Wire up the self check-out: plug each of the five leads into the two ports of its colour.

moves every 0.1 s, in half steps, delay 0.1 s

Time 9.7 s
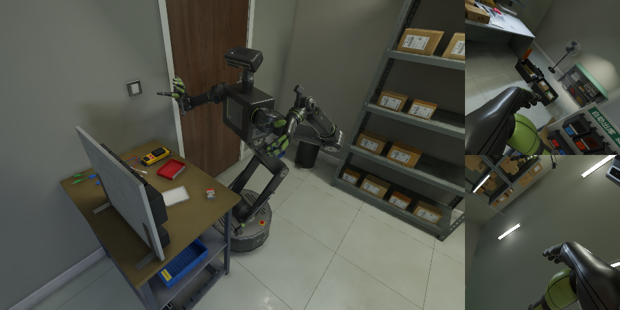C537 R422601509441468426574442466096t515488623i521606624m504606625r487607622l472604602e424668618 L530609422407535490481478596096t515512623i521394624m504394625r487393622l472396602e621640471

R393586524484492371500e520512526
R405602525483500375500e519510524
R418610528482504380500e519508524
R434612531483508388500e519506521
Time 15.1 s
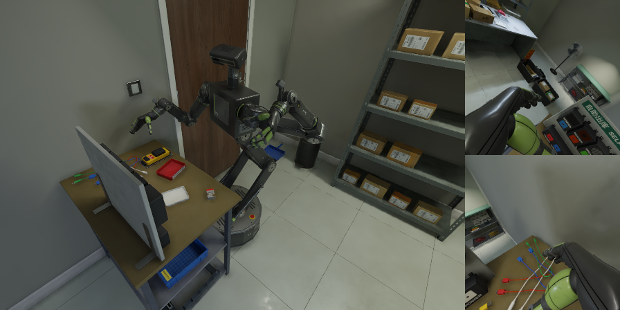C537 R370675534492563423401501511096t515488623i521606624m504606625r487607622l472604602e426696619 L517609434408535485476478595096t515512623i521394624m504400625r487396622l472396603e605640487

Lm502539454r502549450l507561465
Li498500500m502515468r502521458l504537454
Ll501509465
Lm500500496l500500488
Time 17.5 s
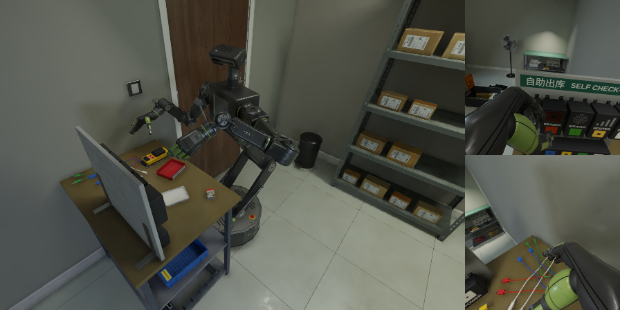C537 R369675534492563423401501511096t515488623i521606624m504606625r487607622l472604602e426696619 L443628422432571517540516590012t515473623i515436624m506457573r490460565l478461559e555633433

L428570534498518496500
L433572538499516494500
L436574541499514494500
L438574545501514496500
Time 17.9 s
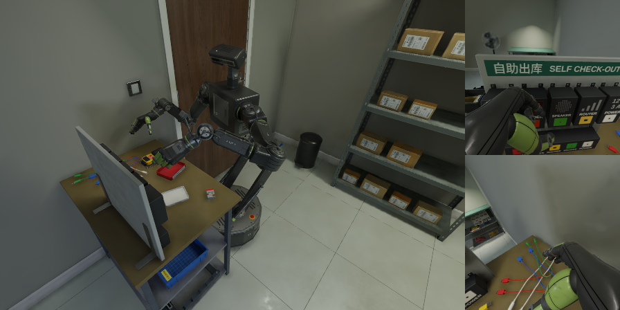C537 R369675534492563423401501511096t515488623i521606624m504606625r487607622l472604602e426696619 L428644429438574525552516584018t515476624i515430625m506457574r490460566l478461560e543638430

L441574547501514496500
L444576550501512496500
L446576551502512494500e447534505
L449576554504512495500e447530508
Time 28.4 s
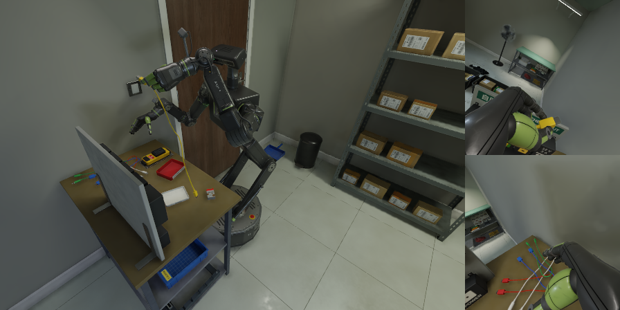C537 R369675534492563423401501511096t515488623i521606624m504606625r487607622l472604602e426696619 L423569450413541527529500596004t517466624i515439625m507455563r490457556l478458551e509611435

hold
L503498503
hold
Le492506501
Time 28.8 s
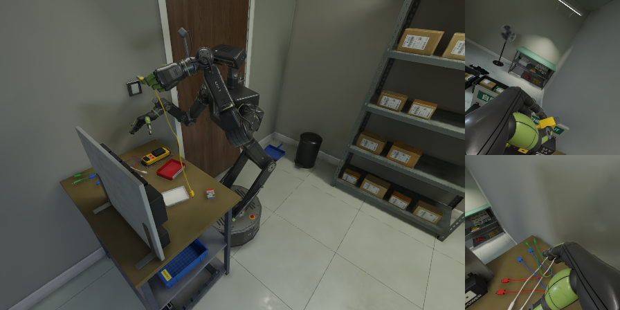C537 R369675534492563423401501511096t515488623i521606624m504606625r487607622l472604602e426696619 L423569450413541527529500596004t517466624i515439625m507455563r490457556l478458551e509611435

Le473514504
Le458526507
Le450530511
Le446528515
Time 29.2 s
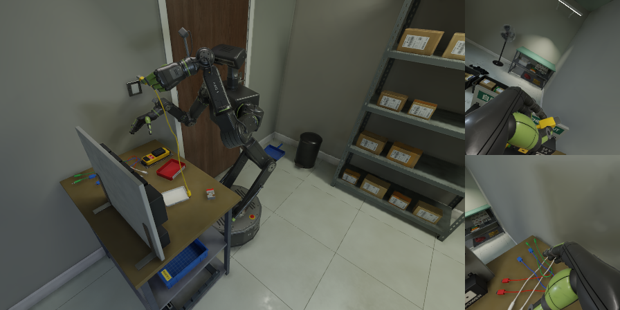C537 R369675534492563423401501511096t515488623i521606624m504606625r487607622l472604602e426696619 L424569450413541527529500596004t517466624i515439625m507455563r490457556l478458551e504614435

L502498501e446526518
L502500501e462516515
hold
hold
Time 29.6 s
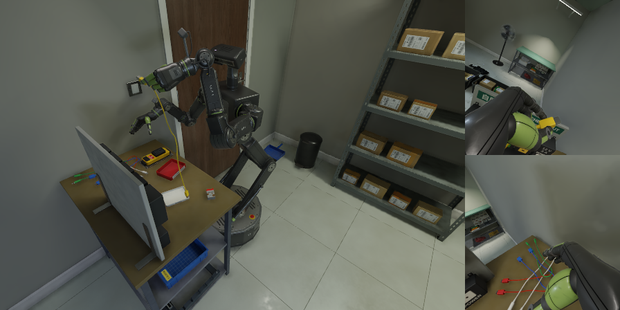C537 R369675534492563423401501511096t515488623i521606624m504606625r487607622l472604602e426696619 L423569450413541527529500596004t517466624i515439625m507455563r490457556l478458551e494619439

hold
hold
hold
hold
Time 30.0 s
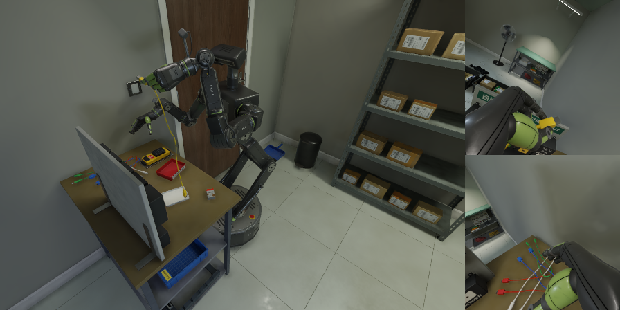C537 R369675534492563423401501511096t515488623i521606624m504606625r487607622l472604602e426696619 L423569450413541526529500596004t517466624i515439625m507455563r490457556l478458551e494619439

hold
hold
Lt500490497
hold
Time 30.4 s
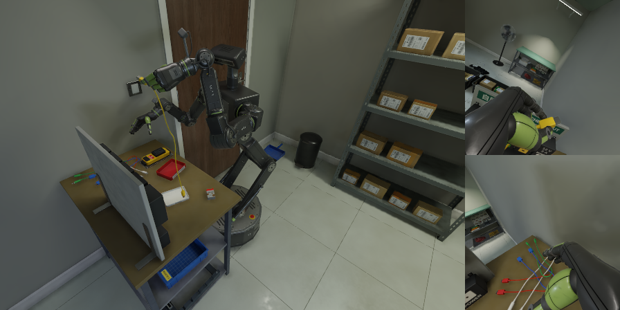C537 R369675534492563423401501511096t515488623i521606624m504606625r487607622l472604602e426696619 L423569450413541526529500596004t517466624i515439625m507455563r490457556l478458551e494619439

hold
hold
hold
hold
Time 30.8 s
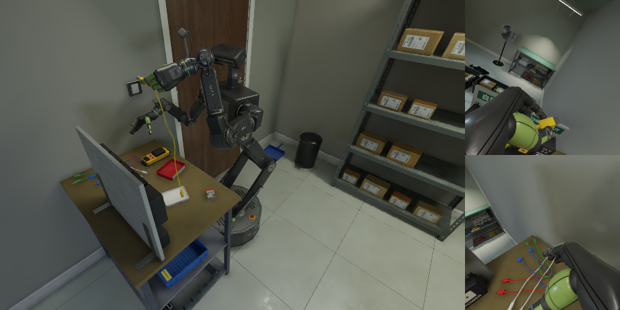C537 R369675534492563423401501511096t515488623i521606624m504606625r487607622l472604602e426696619 L423569450413541526529500596004t516466624i515439625m507455563r490457556l478458551e494619439

hold
hold
hold
hold
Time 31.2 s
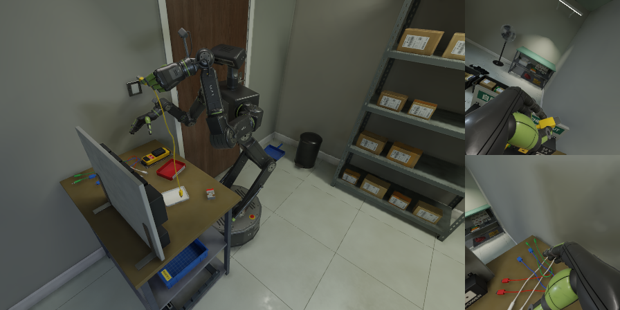C537 R369675534492563423401501511096t515488623i521606624m504606625r487607622l472604602e426696619 L423569450413541526529500596004t516466624i515439625m507455563r490457556l478458551e494619439

hold
hold
hold
hold
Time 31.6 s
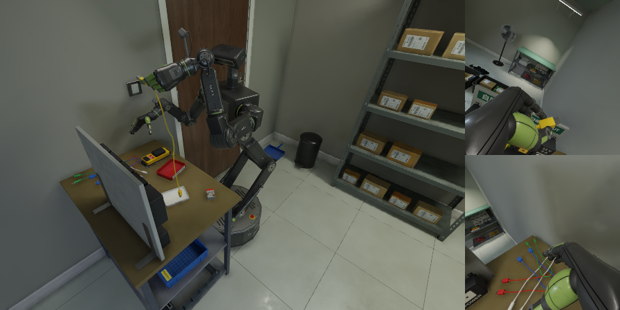C537 R369675534492563423401501511096t515488623i521606624m504606625r487607622l472604602e426696619 L423569450413541526529500596004t516466624i515439625m507455563r490457556l478458551e494619439

hold
hold
hold
hold
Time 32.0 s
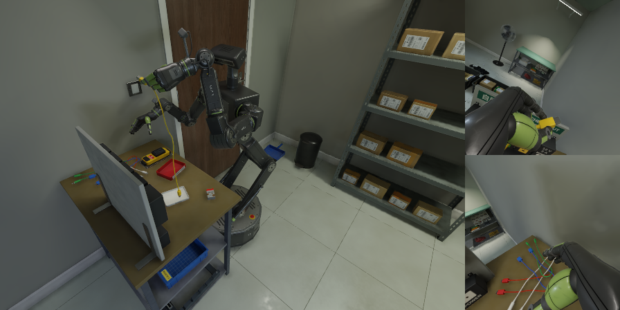C537 R369675534492563423401501511096t515488623i521606624m504606625r487607622l472604602e426696619 L423569450413541526529500596004t516466624i515439625m507455563r490457556l478458551e494619439

hold
hold
hold
hold
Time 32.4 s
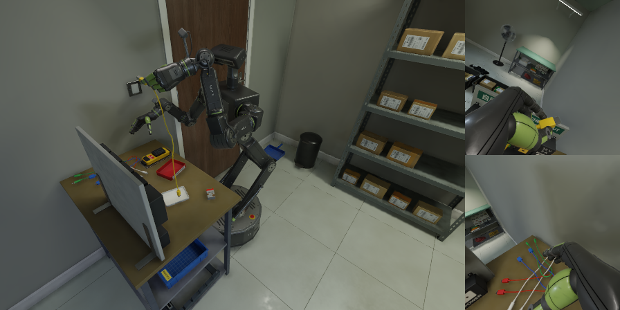C537 R369675534492563423401501511096t515488623i521606624m504606625r487607622l472604602e426696619 L423569450413541526529500596004t516466624i515439625m507455563r490457556l478458551e494619439

hold
hold
hold
hold
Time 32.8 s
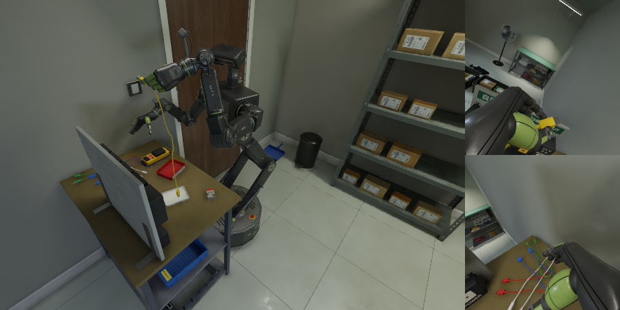C537 R369675534492563423401501511096t515488623i521606624m504606625r487607622l472604602e426696619 L423569450413541526529500596004t516466624i515439625m507455563r490457556l478458551e494619439

hold
hold
hold
hold
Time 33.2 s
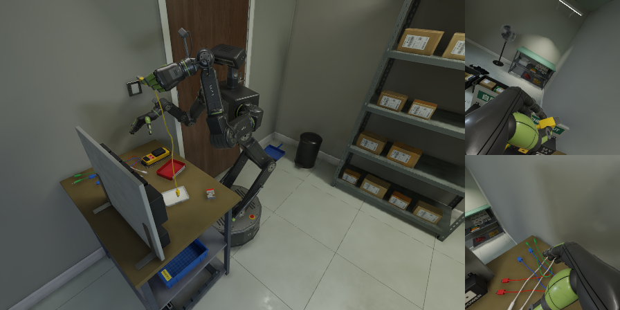C537 R369675534492563423401501511096t515488623i521606624m504606625r487607622l472604602e426696619 L423569450413541526529500596004t516466624i515439625m507455563r490457556l478458551e494619439

hold
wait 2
L507500498500498500500
L511504493
L518510484498496499500e526502487
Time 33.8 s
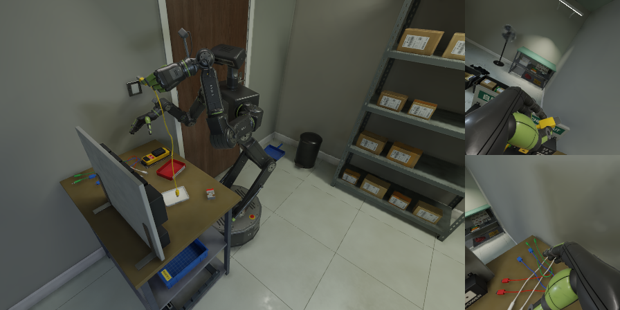C537 R369675534492563423401501511096t515488623i521606624m504606625r487607622l472604602e426696619 L424569449412541526528500596004t516466624i515439625m507455563r490457556l478458551e494619439

L525516479500494497500e542504480
L527524476500492497500e542512480
L525532476498492496500e531524484
L521542478499494494500
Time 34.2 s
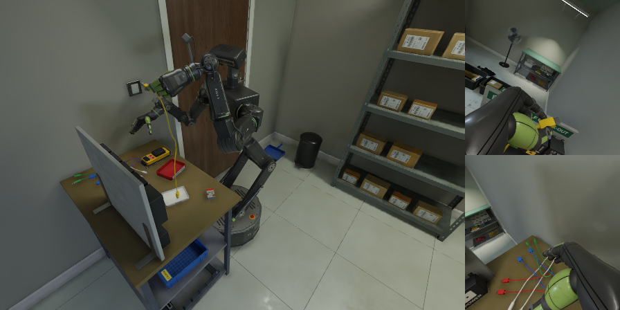C537 R369675534492563422401501511096t515488623i521606624m504606625r487607622l472604602e426696619 L428574444412543521524500597004t516466624i515439625m507455563r490457556l478458551e501621435

L517548483499494494500
L517556483498494493500
L517560483498494493500
L518568481498494493500
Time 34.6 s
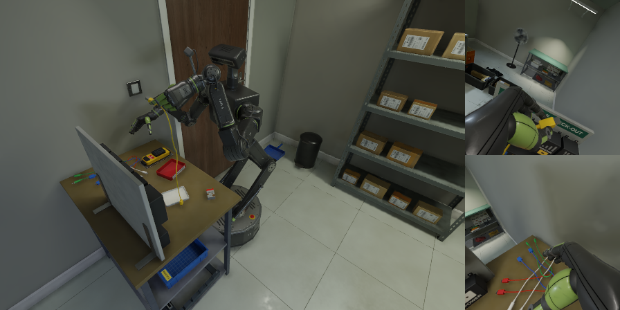C537 R369675534492563423401501511096t515488623i521606624m504606625r487607622l472604602e426696619 L432586440413547517519500598004t516466624i515439625m507455563r490457556l478458551e507628432

L516576480499492492500
L512584482499492492500
L509590486498492490500e551548495
L504594493498492490500
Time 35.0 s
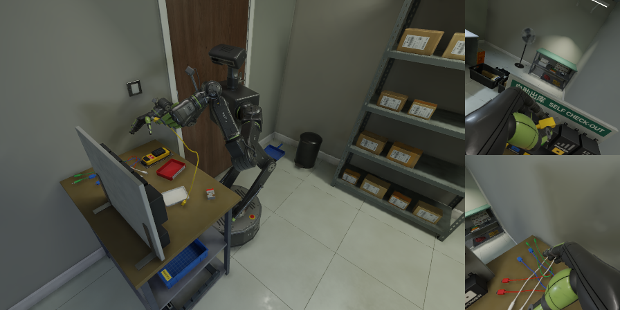C537 R369675534492563423401501511096t515488623i521606624m504606625r487607622l472604602e426696619 L435603436415552512514500599004t516466624i515439625m507455563r490457556l478458551e515639431

L498596499499494492500
L492600504499494492500
L487602507500494490500
L482602509499492489500
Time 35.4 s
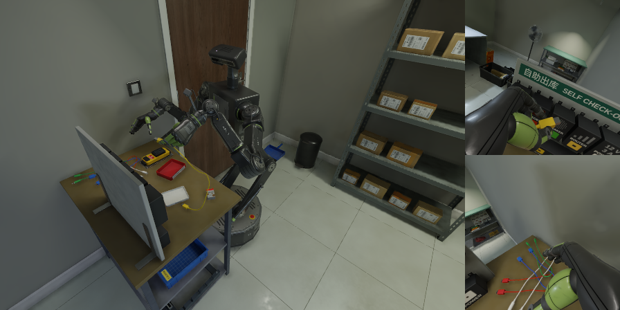C537 R369675534492563423401501511096t515488623i521606624m504606625r487607622l472604602e426696619 L434622435418556508510500600004t516466624i515439625m507455563r490457556l478458551e524649431

L483600512498492490500
L481600513499490492500e501540514
L480600515499486492500e493540515
L482600516499484492500
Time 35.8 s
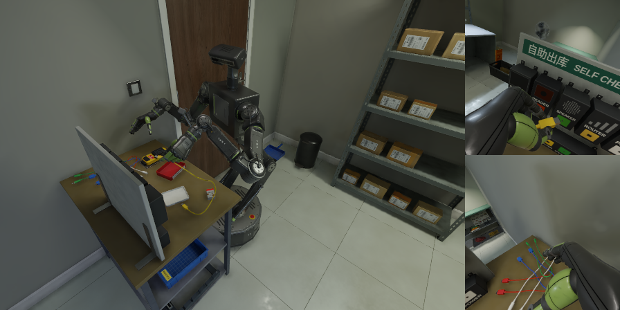C537 R369675534492563423401501511096t515488623i521606624m504606625r487607622l472604602e426696619 L430647437422563502502500600004t516466624i515439625m507455563r490457556l478458551e525659434

L482596516500482490500
L482592516502478491500
L483588515501476493500
L485582516501474493500e459538528
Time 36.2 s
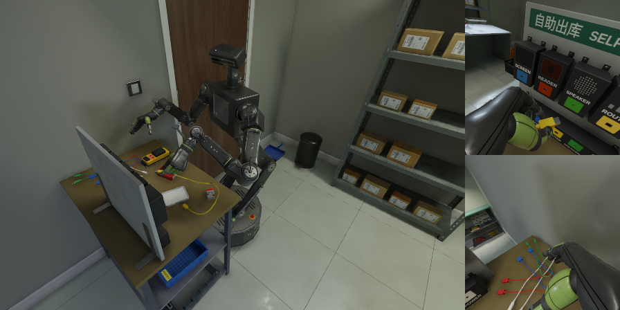C537 R369675534492563423401501511096t515488623i521606624m504606625r487607622l472604602e426696619 L426668439427567491488500599004t516466624i515439625m507455563r490457556l478458551e520669439

L486576514501472493500e454540535
L486572514501470493500e450542542
L486570514502468491500
L484568510502466491500
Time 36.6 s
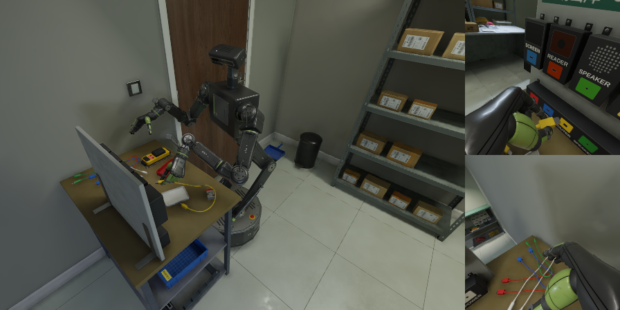C537 R369675534492563423401501511096t515488623i521606624m504606625r487607622l472604602e426696619 L423685442434571477468501595004t516466624i515439625m507455563r490457556l478458551e511678446

L482564506502466491500
L478560498502468494500
L476552491502470494500
L476544488503474497500e455502530
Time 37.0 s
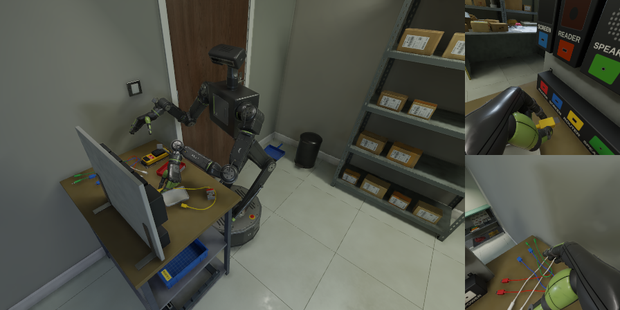C537 R369675535492563423401501511096t515488623i521606624m504606625r487607622l472604602e426696619 L418699441445575463445501584004t516466624i515439625m507455563r490457556l478458551e500684456

L479534488503478497500t501488496i502513495
L485528490501480498500t501490497i502511496
L488522496501482498500
L488522496501482498500
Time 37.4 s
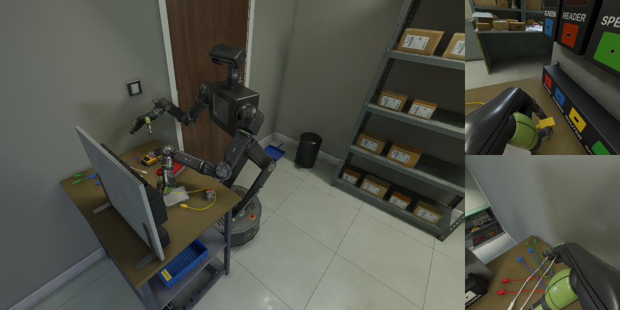C537 R369675535492563423401501511096t515488623i521606624m504606625r487607622l472604602e426696619 L414707439454577455432502574004t516466624i516439625m507455563r490457556l478458551e492684462

L486522491503484497500
L483520483501488498500
L479516478500494500500
L484512479
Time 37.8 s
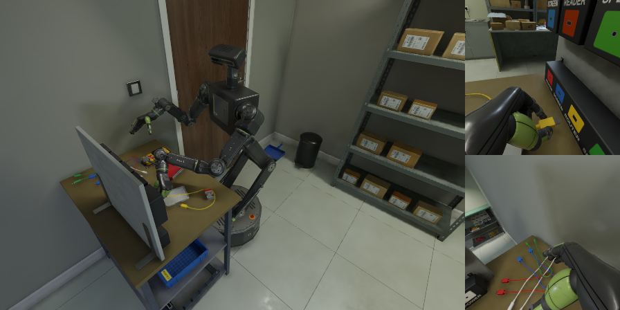C537 R369675535492563422401501511096t515488623i521606624m504606625r487607622l472604602e426696619 L410712436460578452425502566004t517466624i516439625m507455563r490457556l478458551e485683467

L490506487
hold
L501498498
hold
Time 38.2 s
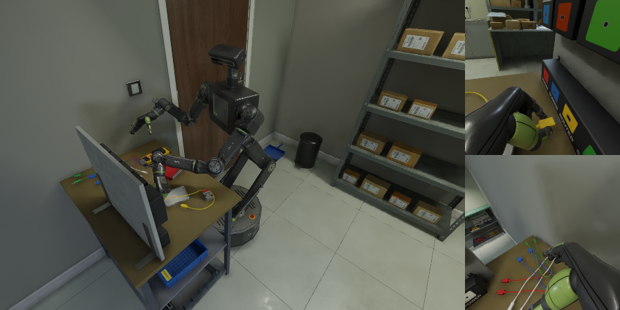C537 R369675535492563422401501511096t515488623i521606624m504606625r487607622l472604602e426696619 L408713434460578451425502566004t517466624i516439625m507455563r490457556l478458551e483682468

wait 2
L500496497
L495496493
L492496491
L492496491
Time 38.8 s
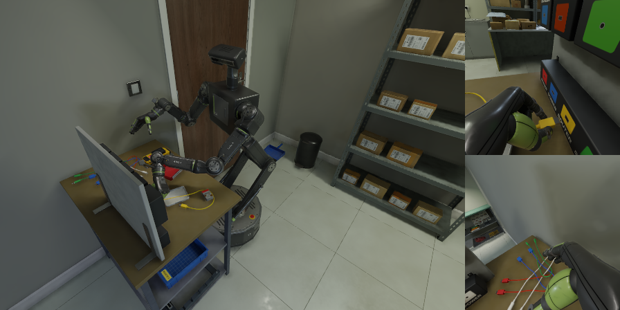C537 R369675535492563422401501511096t515488623i521606624m504606625r487607622l472604602e426696619 L407713432460578451425502566004t517466624i516439625m507455563r490457556l478458551e482681468

L492496491
L492496491
L492496491
L494496492
